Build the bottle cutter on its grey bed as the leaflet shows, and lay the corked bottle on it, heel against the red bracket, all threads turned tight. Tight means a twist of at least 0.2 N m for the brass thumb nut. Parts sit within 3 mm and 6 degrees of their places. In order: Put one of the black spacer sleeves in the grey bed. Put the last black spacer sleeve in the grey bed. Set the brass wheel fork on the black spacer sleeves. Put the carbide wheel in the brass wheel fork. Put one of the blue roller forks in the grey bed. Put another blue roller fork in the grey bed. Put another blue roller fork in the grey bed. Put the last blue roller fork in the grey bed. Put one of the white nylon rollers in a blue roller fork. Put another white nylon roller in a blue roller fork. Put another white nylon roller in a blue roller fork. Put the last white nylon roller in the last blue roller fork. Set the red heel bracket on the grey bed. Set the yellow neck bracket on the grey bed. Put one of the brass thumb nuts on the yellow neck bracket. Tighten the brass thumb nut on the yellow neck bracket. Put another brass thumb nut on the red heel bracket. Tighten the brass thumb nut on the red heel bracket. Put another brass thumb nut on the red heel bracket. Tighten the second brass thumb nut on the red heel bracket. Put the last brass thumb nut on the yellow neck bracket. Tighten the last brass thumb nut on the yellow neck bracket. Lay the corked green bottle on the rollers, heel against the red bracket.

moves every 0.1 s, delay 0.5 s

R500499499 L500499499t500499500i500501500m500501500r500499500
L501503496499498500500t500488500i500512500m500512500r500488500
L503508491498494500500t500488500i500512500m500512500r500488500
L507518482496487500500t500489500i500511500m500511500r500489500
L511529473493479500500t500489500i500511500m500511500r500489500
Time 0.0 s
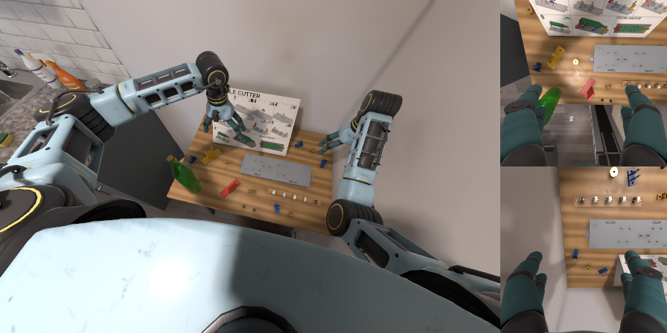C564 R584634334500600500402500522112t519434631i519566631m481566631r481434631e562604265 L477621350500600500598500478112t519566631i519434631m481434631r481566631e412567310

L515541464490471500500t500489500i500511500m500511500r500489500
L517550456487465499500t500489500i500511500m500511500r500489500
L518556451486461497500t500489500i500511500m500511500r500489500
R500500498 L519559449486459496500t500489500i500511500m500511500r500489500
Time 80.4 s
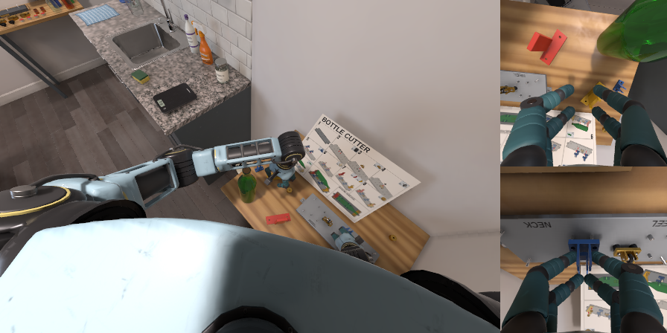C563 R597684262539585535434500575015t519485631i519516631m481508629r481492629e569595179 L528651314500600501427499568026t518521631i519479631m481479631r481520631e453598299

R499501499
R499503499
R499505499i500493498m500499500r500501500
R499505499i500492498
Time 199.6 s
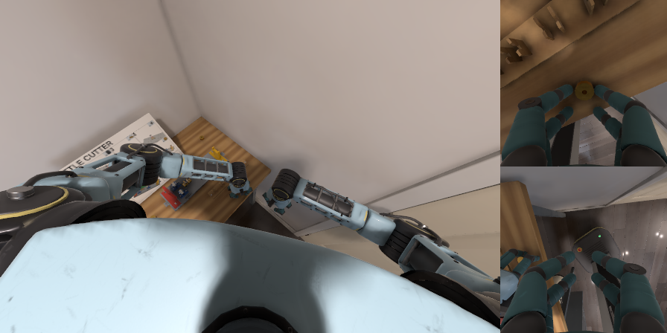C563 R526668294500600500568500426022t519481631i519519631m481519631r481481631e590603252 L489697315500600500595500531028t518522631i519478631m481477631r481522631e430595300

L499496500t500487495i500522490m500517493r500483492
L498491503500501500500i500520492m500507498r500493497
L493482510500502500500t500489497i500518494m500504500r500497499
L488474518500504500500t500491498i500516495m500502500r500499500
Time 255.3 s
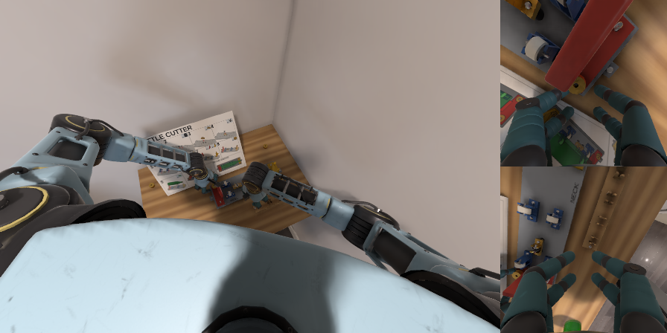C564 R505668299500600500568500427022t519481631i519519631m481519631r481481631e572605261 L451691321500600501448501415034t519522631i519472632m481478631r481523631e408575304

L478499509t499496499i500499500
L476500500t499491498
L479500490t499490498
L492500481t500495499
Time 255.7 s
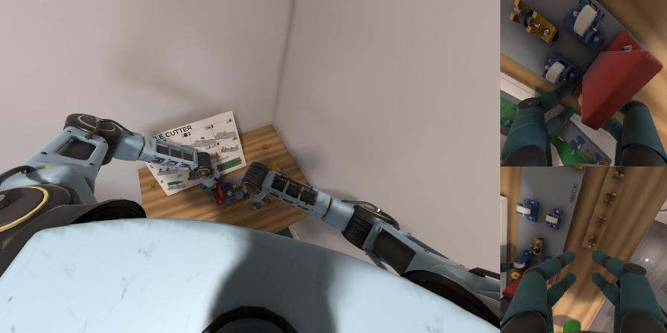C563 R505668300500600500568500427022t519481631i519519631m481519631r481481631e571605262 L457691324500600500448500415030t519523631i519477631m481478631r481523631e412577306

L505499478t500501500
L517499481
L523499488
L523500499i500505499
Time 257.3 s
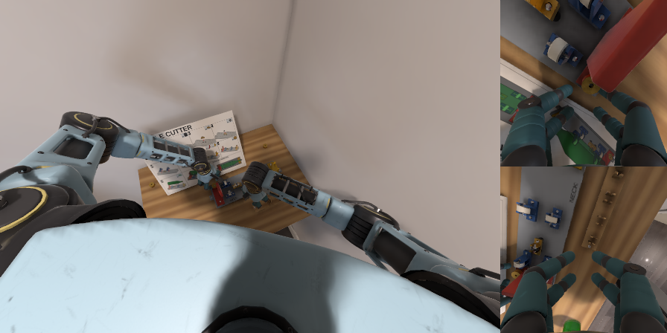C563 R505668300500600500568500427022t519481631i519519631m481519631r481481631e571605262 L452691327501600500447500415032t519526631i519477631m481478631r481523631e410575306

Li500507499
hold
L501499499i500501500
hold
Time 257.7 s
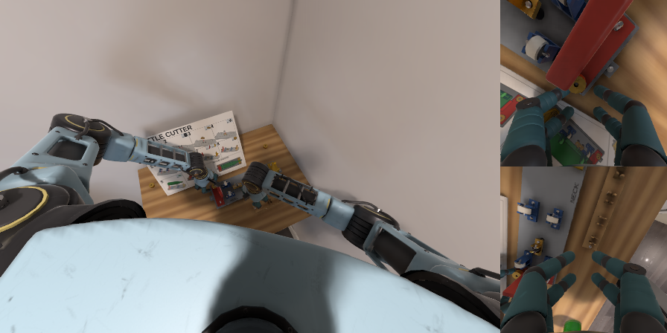C564 R505668299500600500568500427022t519481631i519519631m481519631r481481631e572605261 L451691321501600501448501415033t518522631i519472632m481478631r481523631e408575304

hold
L506499507
L510499515
L506499521
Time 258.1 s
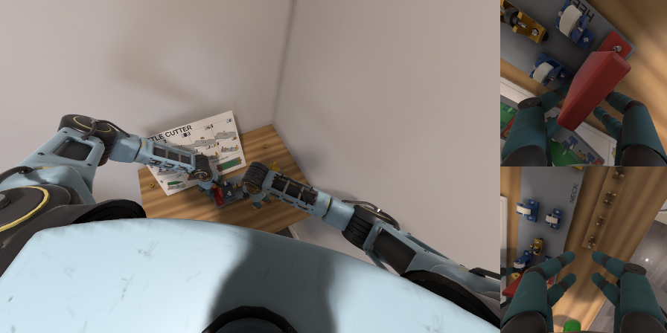C563 R505668300500600500568500426022t519481631i519519631m481519631r481481631e571605262 L455691320500600500448500415029t518523631i519477631m481478631r481523631e410576305

L497499521
L486499515
L478499509
L475500500t500491499
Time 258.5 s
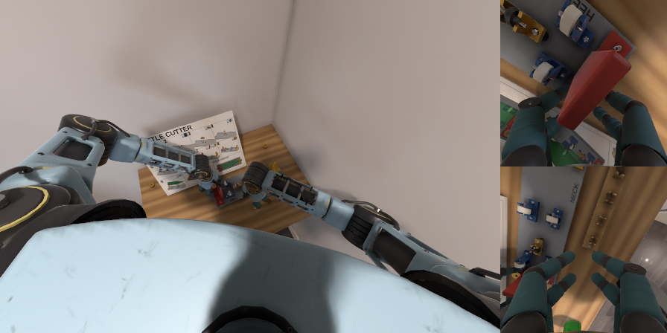C563 R505668300500600500568500427022t519481631i519519631m481519631r481481631e571605262 L456691320500600500448500415029t518523631i519477631m481478631r481523631e410576305

L479500490t500490498
L491500481t500495499
L505499478t499500500e498499499
L517499481t500502500
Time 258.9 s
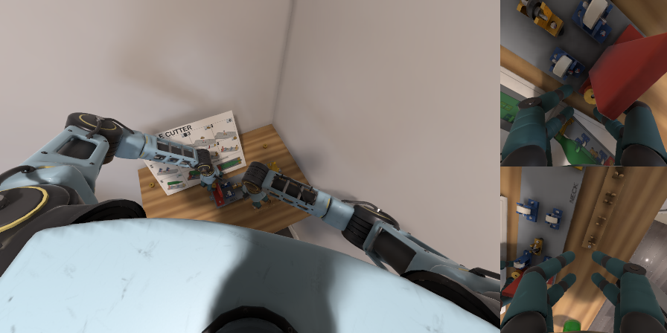C563 R505668300500600500568501426022t519481631i519519631m481519631r481481631e571605262 L455691326500600500448500415037t519530632i519477631m481478631r481523631e412576307

L523499488t500502501
L524499499
L520499511i500506498
L509499519i500503499
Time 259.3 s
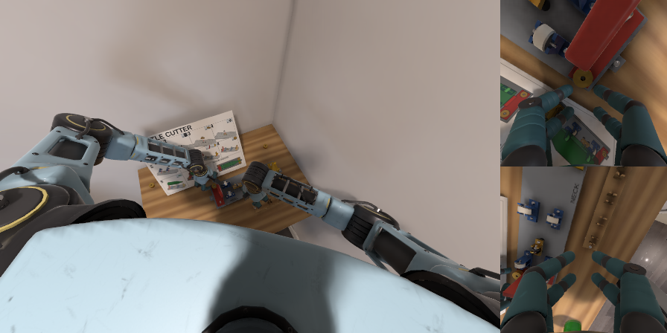C564 R505668300500600500568500426022t519481631i519519631m481519631r481481631e571605261 L449691324501600500447500415027t519521630i519477631m481478631r481523631e408575303

L497499520i500501500
L486499515
L479499509
L478500499t499492498
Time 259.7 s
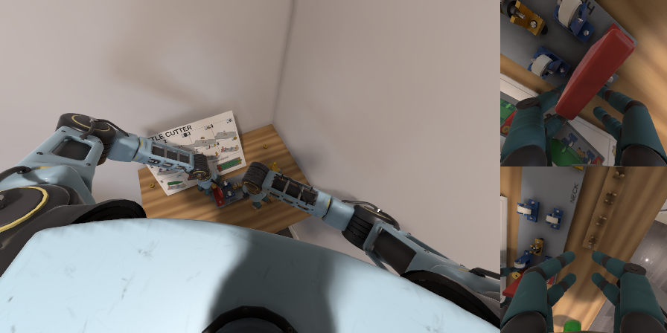C563 R505668299500600500568500426022t519481631i519519631m481519631r481481631e571605261 L455691320500600500448500415032t518523631i519475632m481478631r481523631e410576305

L482500489t499491497
L493500482t500495498
L504499480t500499500
L512499484t500502501
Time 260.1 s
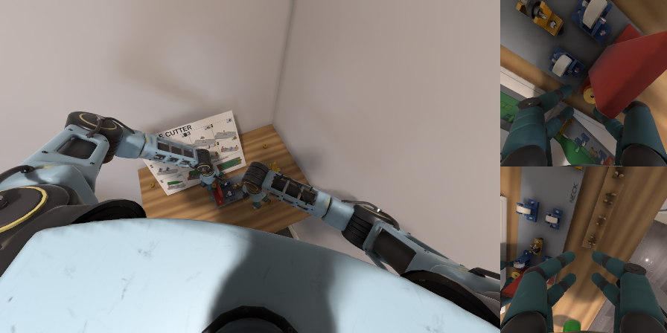C563 R505668300500600500568500427022t519481631i519519631m481519631r481481631e571605262 L455691326500600500448500415037t519530633i519477631m481478631r481523631e412576307

L516499490
L518500502
L517499512i500506499
L510499518
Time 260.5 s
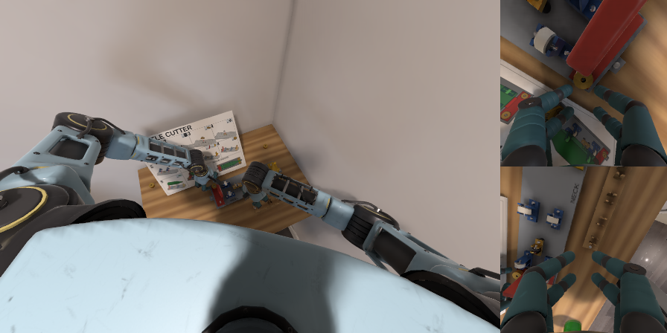C564 R505668299500600500568500426022t519481631i519519631m481519631r481481631e571605261 L450691324501600500447500415028t518521630i519477631m481478631r481523631e409575304

L501499518i500501499
L491499513i500499500
L485499508t500494499i500499500
L482499499t500491498
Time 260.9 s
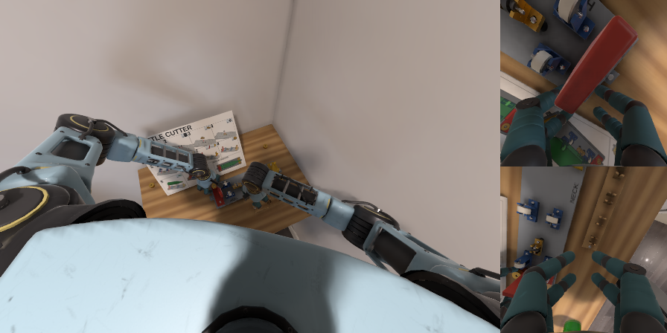C563 R505668299500600500568500426022t519481631i519519631m481519631r481481631e571605261 L454691321500600500448500415033t518523631i519474632m481478631r481523631e410576305

L483500488t500490498
L492500482t500493499
L502499480t500500501
L511499484
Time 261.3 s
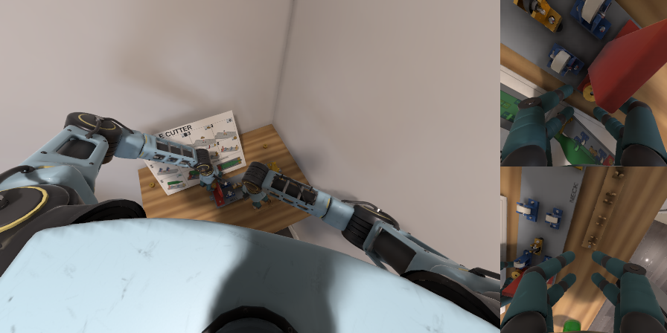C563 R505668300500600500568500427022t519481631i519519631m481519631r481481631e571605262 L455691326500600500447500415037t519530632i519477631m481478631r481523631e412576307

L516499490t500503500
L519499502t500502500i500505499
L518499513t500501500i500506499
L510499518
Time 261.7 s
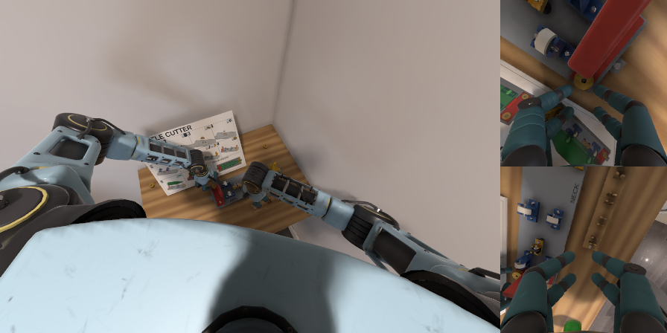C564 R505668299500600500568500426022t519481631i519519631m481519631r481481631e571605261 L450691324501600500447500415027t519520630i519477631m481478631r481523631e408575304

L500499517i500501500
L490499513
L484499509t499494499
L481500499t499491498
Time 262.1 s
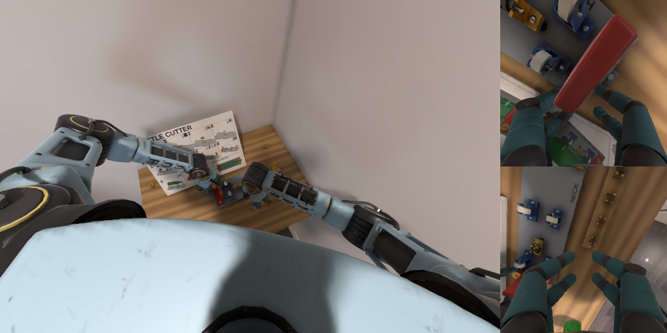C563 R505668299500600500568500427022t519481631i519519631m481519631r481481631e571605261 L454691321500600500448500415033t519523631i519474631m481478631r481523631e410576304

L483500489t499490498
L492500481t500493498
L503499480t500499500
L511498484t500502501
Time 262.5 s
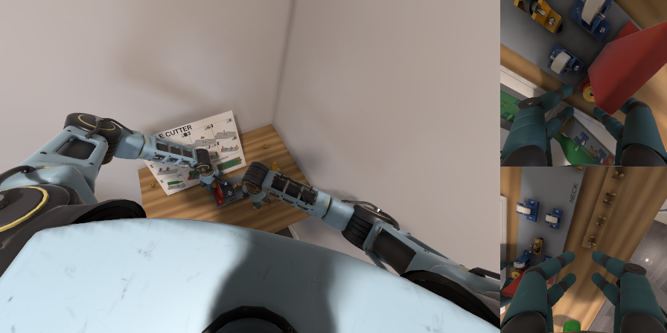C563 R505668300500600500568500427022t519481631i519519631m481519631r481481631e571605262 L455691326500600500447500415037t519530632i519477631m481478631r481523631e412576307

L516499489t500503501
L513499493
Li500506499
Li500506499
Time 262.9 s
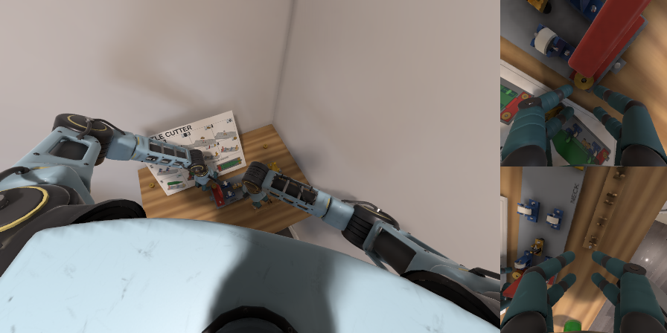C564 R505668299500600500568500426022t519481631i519519631m481519631r481481631e571605261 L450692324501600500447500415027t518520630i519477631m481478631r481523631e408575304

hold
hold
Li500505499
L504500503
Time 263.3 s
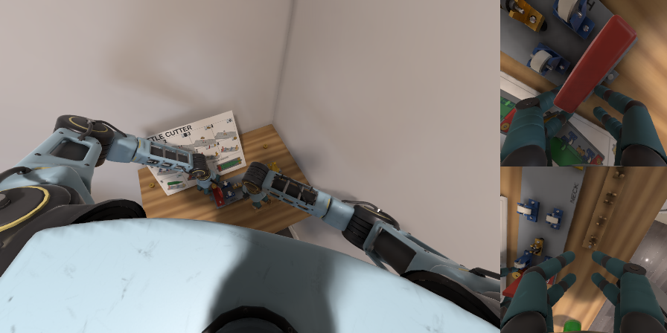C564 R505668299500600500568500427022t519481631i519519631m481519631r481481631e571605261 L453691321500600500448500415033t518522631i519473632m481478631r481523631e409576304

L509499511e512500508
L509499517
L503499519i500501500
L495499515i500498500
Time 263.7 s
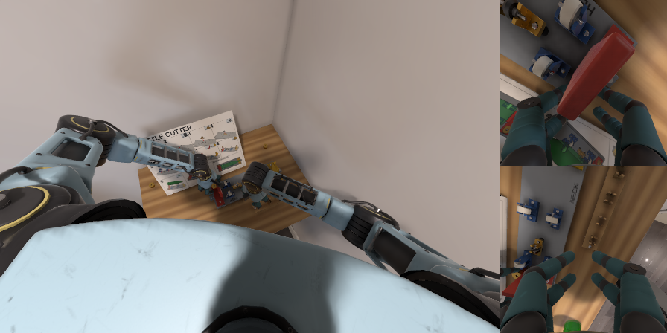C563 R505668300500600500568500426022t519481631i519519631m481519631r481481631e571605261 L454691320501600500448500415031t518523631i519476631m481478631r481523631e409576304

L487499512
L483500504t500492499i500497500
L481500494t500490498
L487500484t500491498
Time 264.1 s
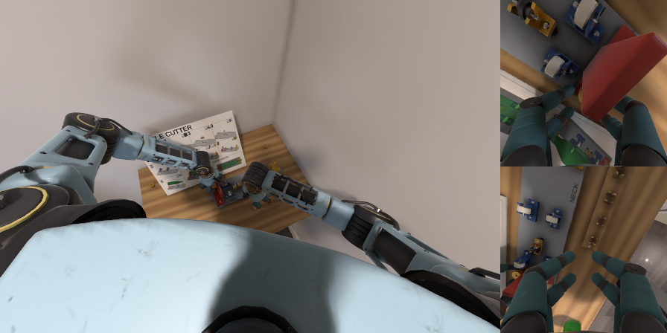C563 R505668300500600500568500427022t519481631i519519631m481519631r481481631e571605262 L456691324500600500447500415029t518525631i519480631m481478631r481523631e412576306

L497499480t500497499
L508499481t500502500
L515499487t500503501
L518499496i500503500
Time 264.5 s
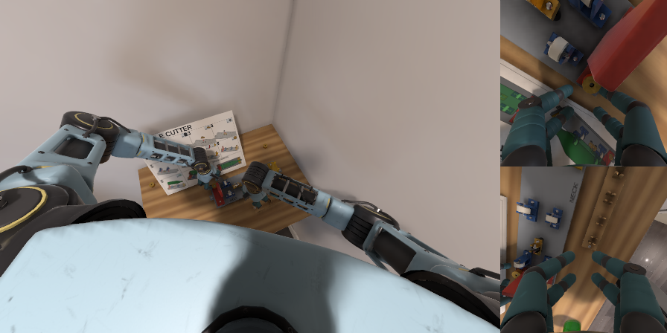C563 R505668300500600500568500427022t519481631i519519631m481519631r481481631e571605262 L452691327500600500447500415032t519526632i519477631m481478631r481523631e411575306

L519499508
L514499516i500506499
L505499519i500502500
L495499515
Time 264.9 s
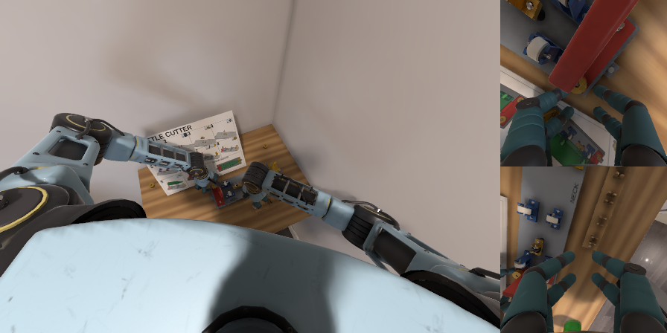C563 R505668299500600500568500427022t519481631i519519631m481519631r481481631e571605262 L451691322500600501448501415032t519521630i519473631m481478631r481523631e408575304

L487499511i500499500
L487499504501497500500t499492499
L494500493501490500500t499490498
L501500485500477500500t500490498
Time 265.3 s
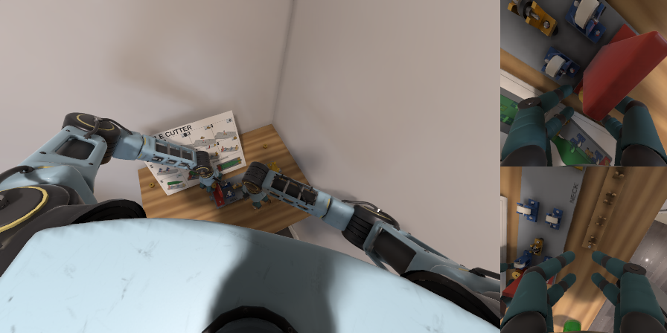C563 R505668300500600500568500426022t519481631i519519631m481519631r481481631e571605262 L456691324500600500447500415032t519525631i519477631m481478631r481523631e411576306

L503499483500460500500
L503498485500448500500t500494499
L502498488500442500500
L501499491500451500500t500496499
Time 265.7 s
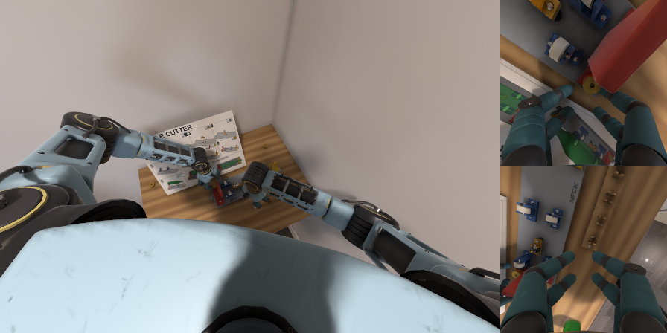C563 R505668300500600500568500427022t519481631i519519631m481519631r481481631e571605262 L453691327500600500449500414034t519527632i519477631m481478631r481523631e411576306

L500500495500469500500
Lt501498499
hold
Lt501499500
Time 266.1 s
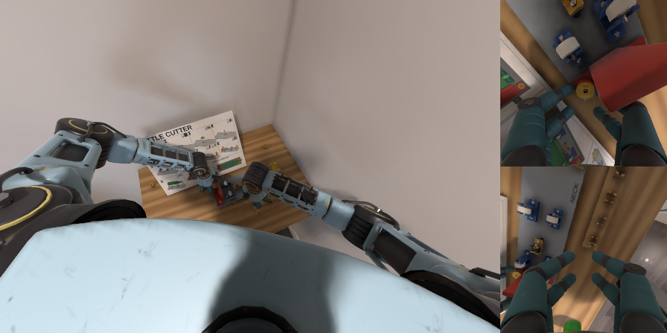C563 R505668300500600500568500427022t519481631i519519631m481519631r481481631e572605262 L453691322500600500489500401029t518521631i519477631m481478631r481523631e409577303

hold
Lt500500501i500505500m500504500r500496500
Lt500501500
L501499499m500504500r500496500
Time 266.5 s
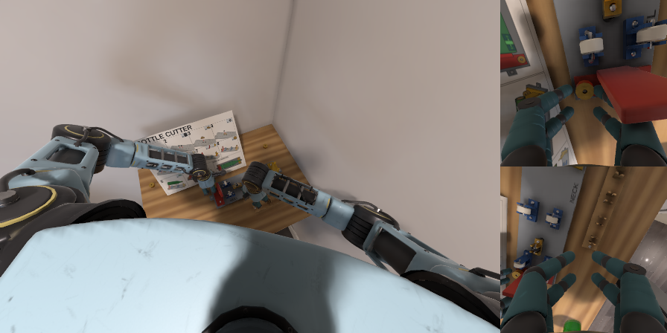C563 R505668300500600500568500426022t519481631i519519631m481519631r481481631e571605262 L453691320500600500524500403028t518521630i519477631m481478631r481523631e407579301

Li500505500m500504500r500496500
Lm500504500r500496500
Li500504500m500504500r500496500
Li500499500m500504500r500496500
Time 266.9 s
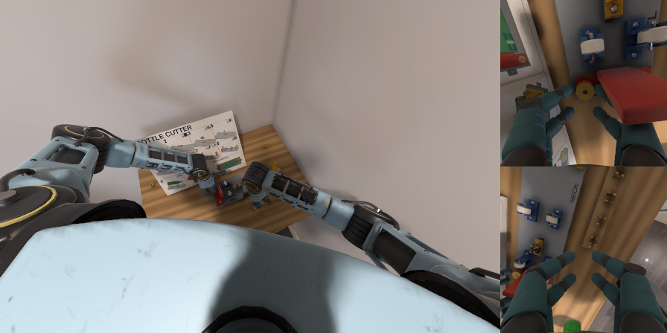C563 R505668300500600500568500427022t519481631i519519631m481519631r481481631e571605262 L453691320500600500524500403027t519522631i519479631m481479631r481521631e406579301

Li500499500m500504500r500496500
Lm500504500r500496500
Lm500504500r500496500
Lm500504500r500496500
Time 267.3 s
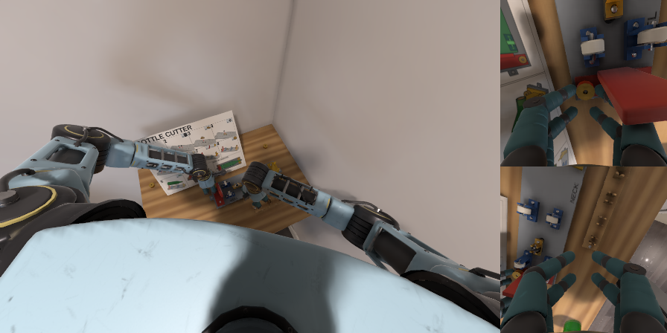C563 R505668300500600500568500427022t519481631i519519631m481519631r481481631e571605262 L453691320500600500524500403024t519523631i519483631m481484631r481516631e406579301

Lm500504500r500496500
Lm500504500r500496500
Lm500504500r500496500
Lt500497499i500507498m500505498r500495498
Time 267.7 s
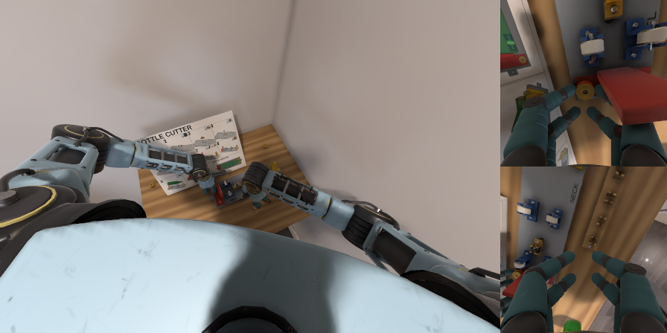C563 R505668300500600500568500427022t519481631i519519631m481519631r481481631e571605262 L453691320500600500524500403025t519523631i519482631m481488631r481512631e406579301

Lt500487496i500521492m500517491r500482491
Lt500479492i500532483m500528481r500471481
Lt500477490i500534479m500531477r500469477
L500499499500502500500t500477490
L500499501500514500500i500534480
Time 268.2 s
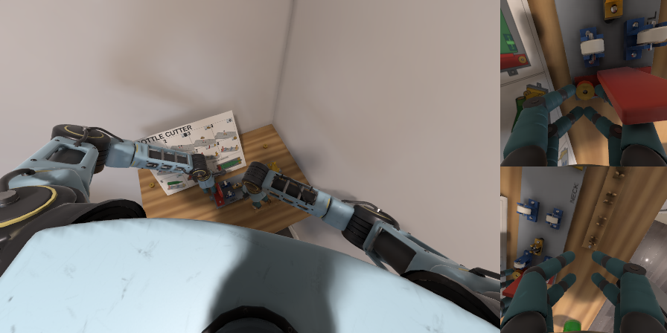C563 R505668300500600500568500426022t519481631i519519631m481519631r481481631e571605262 L453691320500600500524500403025t519523631i519482631m481493631r481507631e406579301

L500499504500529500500r500470478e506494508
L500499505501540500500
L501499506501546500500
L502499507500547500500
L503499506500545501500
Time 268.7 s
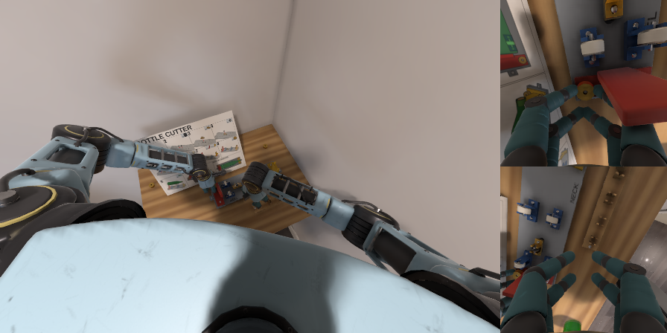C563 R505668300500600500568500427022t519481631i519519631m481519631r481481631e571605261 L453691320500600500524500403019t519520630i519485631m481495630r481505630e406579301

L502498505500532501500
L501499502500518500500
L500499501
hold
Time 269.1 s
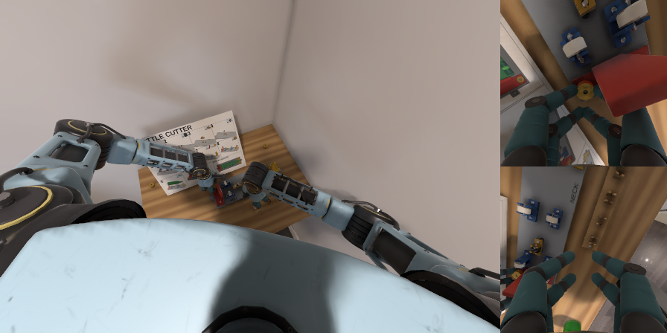C563 R505668300500600500568500427022t519481631i519519631m481519631r481481631e571605262 L453691322501600500487500401019t519520630i519485631m481495630r481505630e408577303

hold
hold
L501499502501514500500
L503499504501529500500
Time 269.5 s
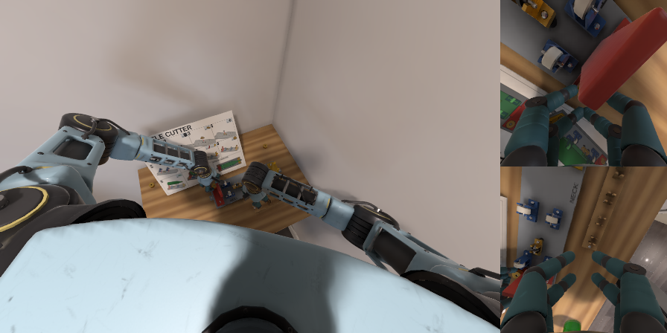C563 R505668300500600500568500426022t519481631i519519631m481519631r481481631e571605262 L453691324500600500449500414019t519520630i519485631m481495630r481505630e410576305

L504499505500540501500
L505498505500542501500
L504498504500531500500
L502499502500518500500
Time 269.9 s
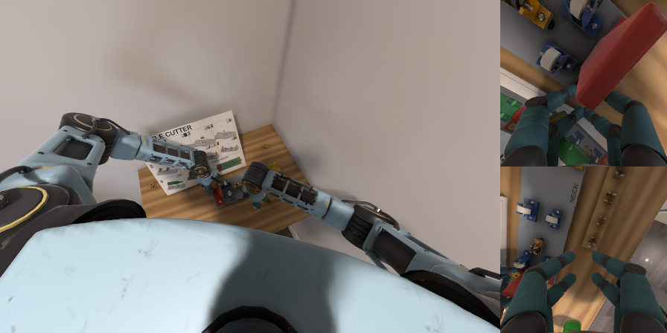C563 R505668300500600500568500427022t519481631i519519631m481519631r481481631e571605262 L453691324500600500447500415019t519520630i519485631m481495630r481505630e410576306

hold
hold
hold
hold
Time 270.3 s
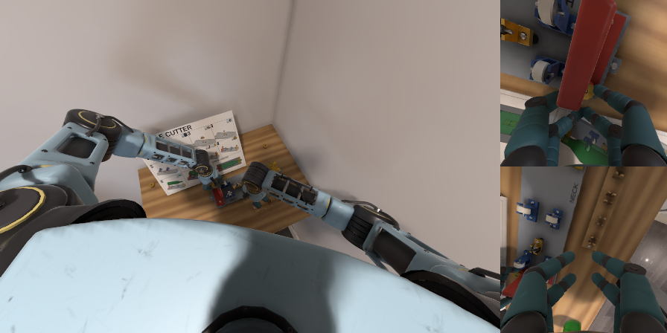C563 R505668300500600500568500426022t519481631i519519631m481519631r481481631e571605262 L455691325500600500420500440019t520520630i519485631m481495630r481505630e413575308

Lt499488496i500519492m500517491r500483491
Lt500499500i500499500m500501500r500501500
Lt500502500i500498500m500498500r500502500
Lt500504500i500496500m500496500r500504500
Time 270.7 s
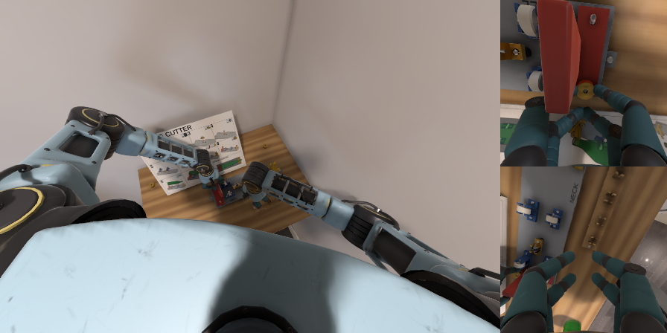C563 R505668300500600500568500427022t519481631i519519631m481519631r481481631e571605262 L455692325500600500412500453019t520520630i519485631m481495630r481505630e414574308

L500499500t500506500i500495500m500488500r500511500
Lt499506500i500494499m500486500r500514500
Lt499502501i500496500m500488501
Lt499497501r500507500
Lm500496500r500504500
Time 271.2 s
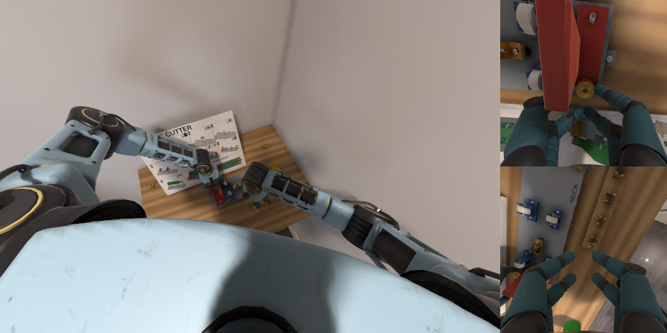C563 R505668300500600500568500427022t519481631i519519631m481519631r481481631e571605262 L455691326500600500411500453024t519522630i519482631m481493630r481507631e414574308

Lt500497500m500498500
hold
hold
L499500497501485500500
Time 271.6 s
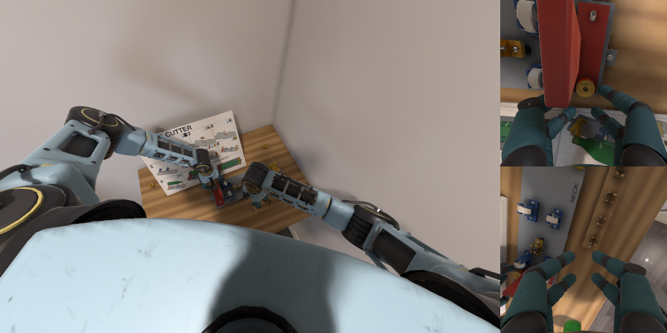C563 R505668300500600500568500427022t519481631i519519631m481519631r481481631e571605262 L455691326500600500412500453034t519527631i519477631m481480631r481520631e414574308

L497501494501470500500
L496501493500459500500
L497500493500457500500
L504500497500468500500
L510499501
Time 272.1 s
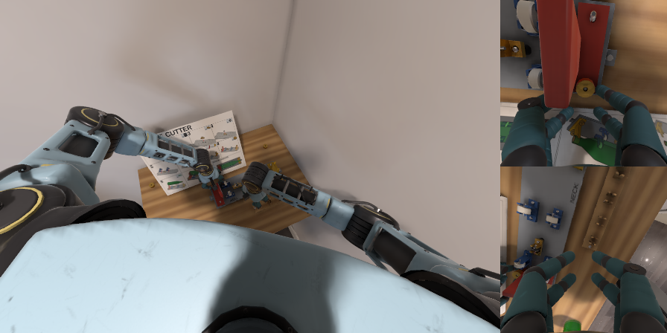C563 R505668300500600500568500426022t519481631i519519631m481519631r481481631e571605262 L455691326500600500412500453031t518524631i519477631m481477631r481523631e414574308

L508499507
L501499510t500498500
L492499510
L486499507t500493499
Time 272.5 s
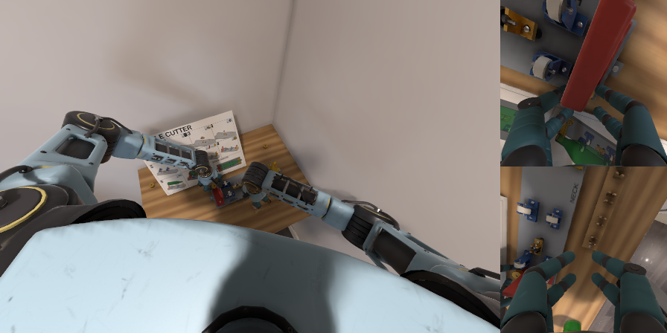C563 R505668300500600500568500427022t519481631i519519631m481519631r481481631e571605262 L454692324500600500435500424031t519524631i519477631m481477631r481523631e411576306

L482499498t500490498
L483500488t500490498e488494495
L492500482t500493498
L502499480t499500500
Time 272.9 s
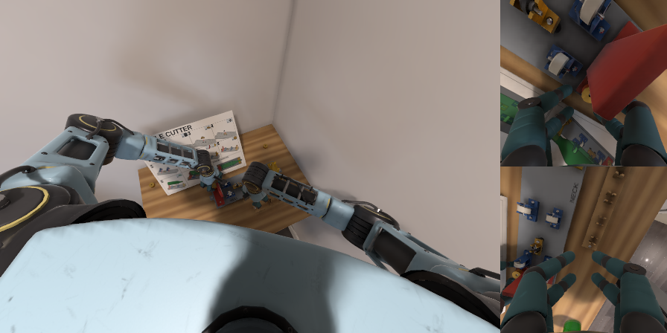C563 R505668300500600500568500427022t519481631i519519631m481519631r481481631e571605262 L456692325500600500448500415036t519529632i519477631m481477631r481523631e412577306

L512499485t500503501
L517499490
L519499501i500506499
L517499512t500501500i500507499
